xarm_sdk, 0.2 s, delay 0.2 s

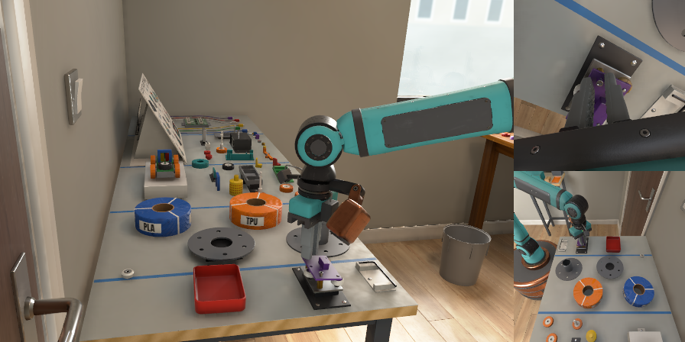R 619 -150 64, 0 1 -100, -67 -74 -1, 14. Base. Camera 818 615 494, -11 -94 -32, -99 10 4
arm.set_servo_cartesian([618.8, -150.1, 63.9, -179.7, 0.2, -42.4])
arm.set_gripper_position(107)
base.move(0.0, 0.0, 0.0)

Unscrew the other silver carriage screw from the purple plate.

arm.set_servo_cartesian([618.4, -150.6, 63.2, -179.9, 0.2, -98.1])
